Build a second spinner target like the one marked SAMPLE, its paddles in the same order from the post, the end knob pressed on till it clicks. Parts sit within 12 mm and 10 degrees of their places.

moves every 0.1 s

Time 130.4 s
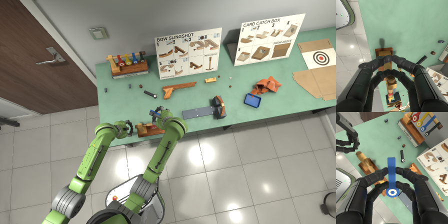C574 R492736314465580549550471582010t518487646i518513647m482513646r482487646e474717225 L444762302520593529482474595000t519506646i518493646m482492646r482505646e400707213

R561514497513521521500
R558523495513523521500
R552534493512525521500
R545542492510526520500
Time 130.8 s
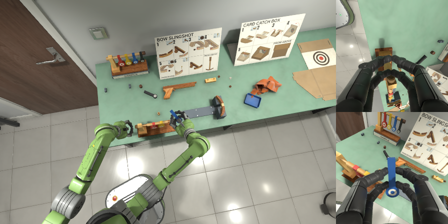C574 R515746314464558573580480556010t518487646i518513647m482513646r482487646e480723220 L444762302521593530482474595000t519506646i518493646m482492646r482505646e400707212

R535551493508526519500
R525555494506525518500
R511552494504521516500
R500544494502517512500
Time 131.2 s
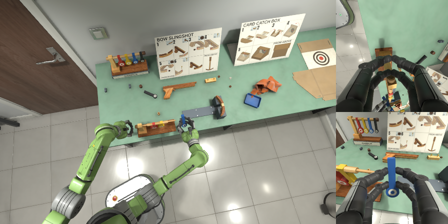C574 R524766312476544586596499528010t518487646i518513647m482513646r482487646e477730214 L444762302521593530482474595000t519506646i518493646m482492646r482505646e400707212

R491531495501511508500
R487519495500506504500
R490507497500503502500 Lr500496499
R494502498
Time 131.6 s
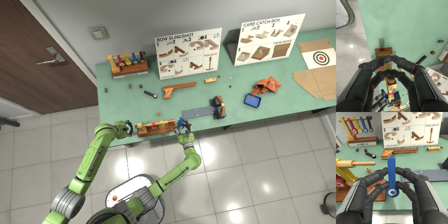C574 R521773311481543588598505519010t518487646i518513647m482513646r482487646e472733211 L444762302521593530482474595000t519506646i518493646m482492646r482505646e400707212

hold
hold
R496499498 L502500499
R493499497 L505501500
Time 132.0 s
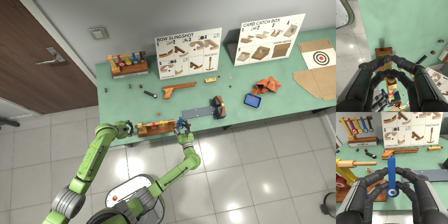C574 R520773311481543588598505519010t518487646i518513647m482513646r482487646e471733210 L445763302521593529482474595000t519506646i518493646m482492646r482505646e400707212

R490499495 L506501500
R490498495500501500500 L505499500
R490499496
R491499497
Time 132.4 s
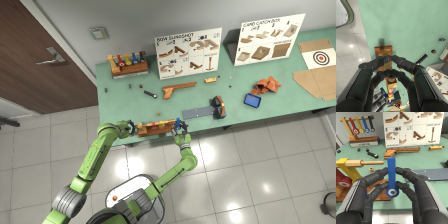C574 R516773309482543588598505518010t518487646i518513647m482513646r482487646e468733208 L446763302521593530482474595000t519506646i518493646m482492646r482505646e401706213

R491499497 L500500498
R491498497
R488498496
R486498496
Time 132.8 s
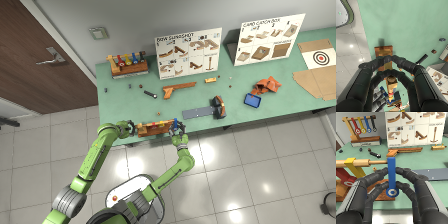C574 R512773309482543588598505518010t518487646i518513647m482513646r482487646e465733206 L447763302521593530482474595000t519506646i518493646m482492646r482505646e401706213

R486498496 L500499499
R487499497 L501499499
R492500497i500473487m500476487
R497499498
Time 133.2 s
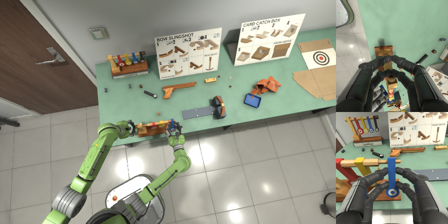C574 R508772308482543588598505518010t518487646i518513647m482513646r482487646e461733203 L447763302521593530482474595000t519506646i518493646m482492646r482505646e401706213

hold
Li500504498
hold
Lr500497498
Rt500510496i500486495m500487495r500513495
Rt500499500i500499500m500499500r500501500
Ri500501500m500501500r500499500
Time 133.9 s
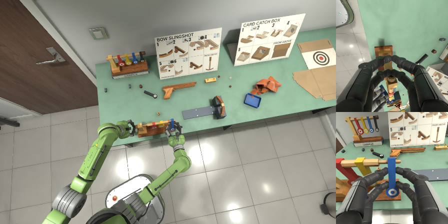C574 R508772308481543588598505518011t518487646i518514647m482514646r482487646e461733203 L447763302521593530482474595000t519506646i518493646m482492646r482505646e401706213

Rt500499500i500501500m500501500r500499500
Rt500499499i500502499m500501499r500498499
Rt500498499i500502499m500502499r500498499
Rt500494500i500507500m500506500r500494500
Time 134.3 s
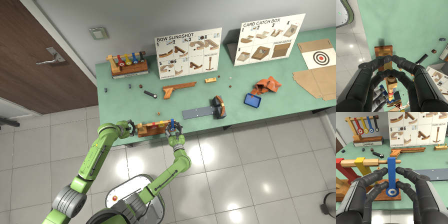C574 R508773308481543588598505518016t518484646i518516647m482516646r482484646e461733203 L447763302521593530482474595000t519506646i518493646m482492646r482505646e401706213

Ri500505500 Li500503499
Rm500503501
hold
hold
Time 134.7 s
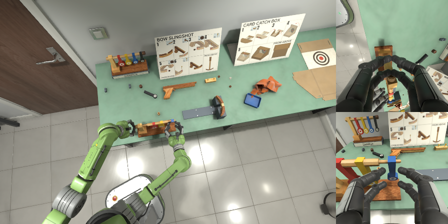C574 R508773308481543588598505518026t518479647i518521647m482521646r482479646e461733203 L447763302521593530482474595000t519506646i518493646m482492646r482505646e401706213

hold
hold
R501495491t500498500i500502500m500502500r500498500 L490495499
R502490483 L479491500
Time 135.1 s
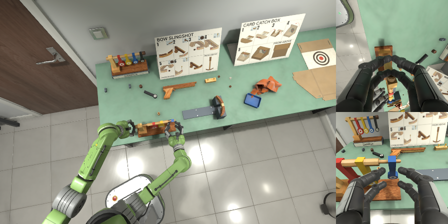C574 R508772307481543588598505518027t518479647i518521647m482521647r482479646e461733203 L446762303521593530482474595000t519506646i518493646m482492646r482505646e401706213

R503483480 L466490506
R503478482 L459492514
R502476486 L458497520
R501477491 L464500521
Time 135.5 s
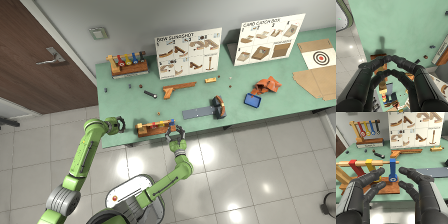C574 R510766300482543588598505518030t518477647i518523647m482523647r482477646e458731201 L433759306521593530482474595000t519506646i518493646m482492646r482505646e394706216

R501485496 L478501514
Lr500496499
hold
hold
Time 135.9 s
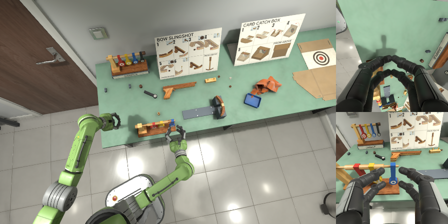C574 R510761299481543588598505518030t518477647i518523647m482523647r482477646e457730201 L425760312521593529482474595000t519506646i518493646m482492646r482505646e392704218

hold
hold
hold
R499499499
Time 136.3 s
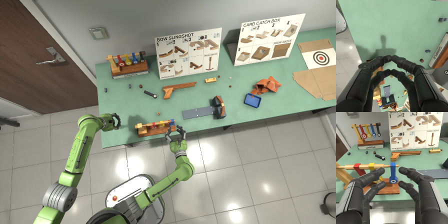C574 R510761299481543588598505518030t518477647i518523647m482523647r482477646e457730201 L425760311521593530482474595000t519506646i518493646m482492646r482505646e392704218

hold
hold
hold
hold
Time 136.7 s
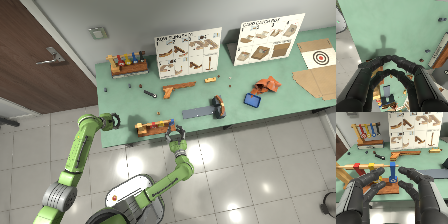C574 R510761299481543588598505518030t518477647i518523647m482523647r482477646e457730201 L426760311521593530482474595000t519506646i518493646m482492646r482505646e392704218

B501495500
B502487500
B504475499
B506465499
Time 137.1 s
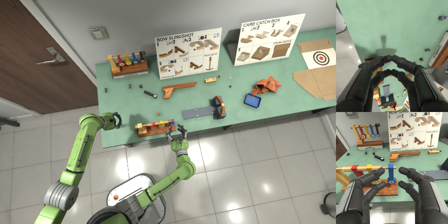C574 R513760301482543588598504518030t518477647i518523647m482523647r482477646e461730204 L428760314521593530482474595000t519506646i518493646m482492646r482505646e396704221

B508456498
B508450498
B509446498
B509445498
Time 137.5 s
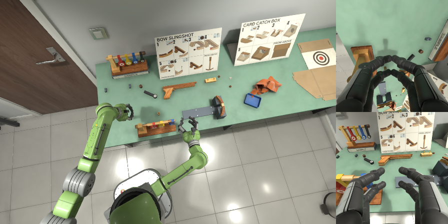C574 R530761314482543588598505518030t518477647i518523647m482523647r482477646e477730216 L446760327521593529483474595000t519506646i518493646m482492646r482505646e412704234

B509446498
B509450498
B508456499
B506463499
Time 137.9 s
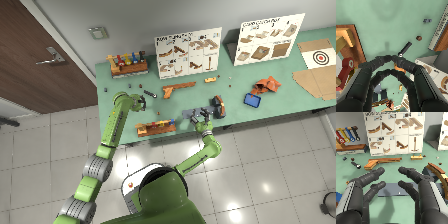C574 R546761325482543588598505517030t518477647i518523647m482523647r482477646e493730228 L462760338521593529483474595000t519506646i518493646m482492646r482505646e428705247

B504472499
B503483499
hold
hold
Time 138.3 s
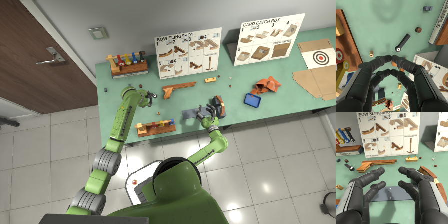C574 R555761331482543588598505517030t518477647i518523647m482523647r482477646e500730233 L471760345521593529483474595000t519506646i518493646m482492646r482505646e435705251

hold
hold
hold
Li500504499
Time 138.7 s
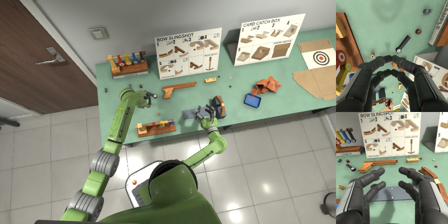C574 R553760330483543589598505517030t518477647i518523647m482523647r482477646e500730233 L469760344521593529483474595000t519506646i518493646m482492646r482505646e435704251

hold
Lr500497498
Li500504498
hold
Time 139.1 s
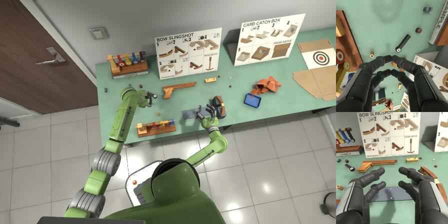C574 R554761331483543588598505517030t518477647i518523647m482523647r482477646e500730233 L470760345521593529483474595000t519506646i518493646m482492646r482505646e435704251

hold
R491504503499494499500
R480510510497486498500
R467516515496478498500
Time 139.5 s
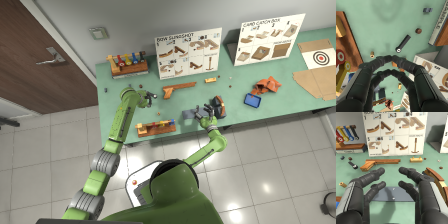C574 R551762332478544587597504522030t518477647i518523647m482523647r482477646e502730234 L470760344521593529483474595000t519506646i518493646m482492646r482505646e435704252

R458518517495472497500
R452518515495467496500
R449516512495464495500
R448513509496464496500
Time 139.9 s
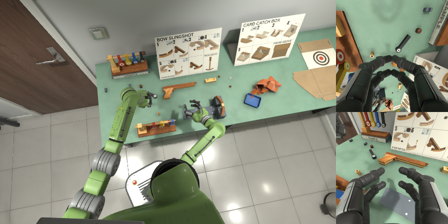C574 R531771339445552565577502564030t518477647i518523647m482523647r482477646e511730243 L470760344521593529483474595000t519506646i518493646m482492646r482505646e435704251

R449510506497463496500
R451508502498463496500
R453506499498463496500 Li500503499
R455504496499462497500
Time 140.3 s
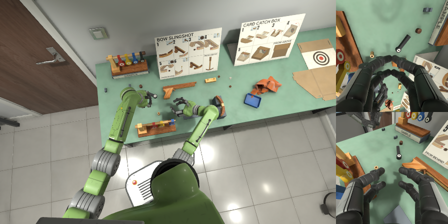C574 R510775339424558529536501593030t518477647i518523647m482523647r482477646e517728256 L470760344521593529483474595000t519506646i518493646m482492646r482505646e435705251

R456502493500462498500
R458502491500462498500
R461503489500462498500
R467506490501466498500
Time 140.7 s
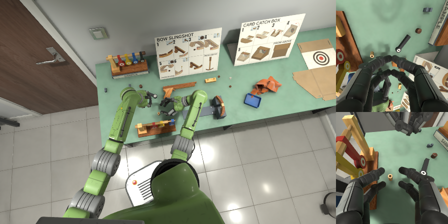C574 R493777335422561487484501599030t518477647i518523647m482523647r482477646e517722272 L470760344521593529483474595000t519506646i518493646m482492646r482505646e435705251

R472510490501470499500
R480513492501478500500
R488515494501486500500
R494511496501494500500
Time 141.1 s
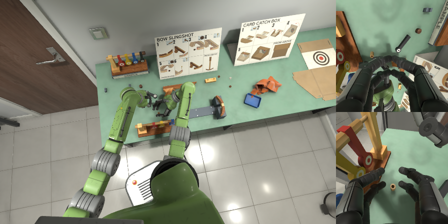C574 R484782332430561463453500588030t518477647i518523647m482523647r482477646e514720283 L470760344521593529483474595000t519506646i518493646m482492646r482505646e435705251

Lr500496499
R500499498500500499500
R500499498
hold
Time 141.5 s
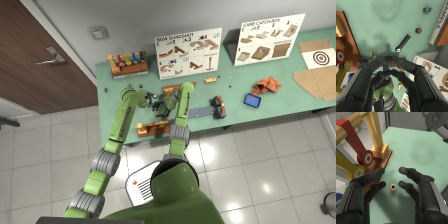C574 R484784331431561461451500587030t518477647i518523647m482523647r482477646e514720283 L470760344521593529483474595000t519506646i518493646m482492646r482505646e435705251

hold
R500502500
R501507501501500500500
R501512501
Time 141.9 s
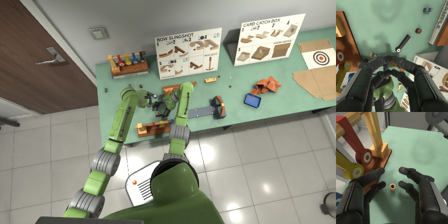C574 R484785332431562461451500587030t518477647i518523647m482523647r482477646e514720284 L470760344521593529483474595000t519506646i518493646m482492646r482505646e435705251

R501514500
R500514499
R500512499
R499507499
